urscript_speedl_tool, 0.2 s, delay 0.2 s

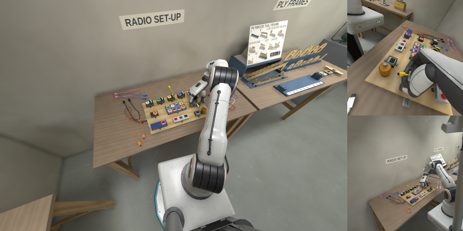R 189 703 602, 12 95 -30, -94 1 -34, 0, tips 25 52 155, 25 83 158, 9 62 105, -14 57 94, -30 55 85. Base. Camera 714, 0 81 58, 100 0 0

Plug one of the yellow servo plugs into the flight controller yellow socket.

speedl(in_tool([0.039, 0.009, -0.125, -0.01, -0.11, 0.00]), a=5)
rq_move(255)
set_thumb([0.001, 0.011, 0.002])
set_index([0.000, 0.000, 0.000])
set_middle([0.000, 0.000, 0.000])
set_ring([0.000, 0.000, 0.000])
set_little([0.000, 0.000, 0.000])
set_base([0.000, 0.000, 0.00])
